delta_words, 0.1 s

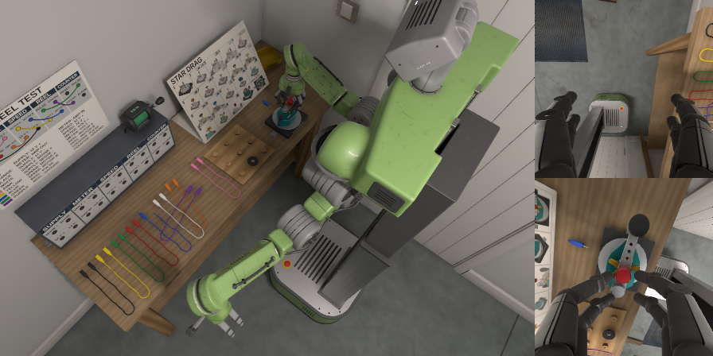R 139 1180 960, 0 100 0, 93 0 -36, 28, tips 18 -22 147, 18 22 147, -18 22 147, -18 -22 147. L -94 1119 166, 0 100 1, -79 -1 62, 126, tips 18 74 147, 18 -74 147, -18 -74 147, -18 74 147. Base. Camera 1309, 4 88 47, 100 -4 0

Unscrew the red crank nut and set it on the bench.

R left 7 away 5 cw 31 open 1t500500500i500500500m500499500r500500500 L right 0 B500500500
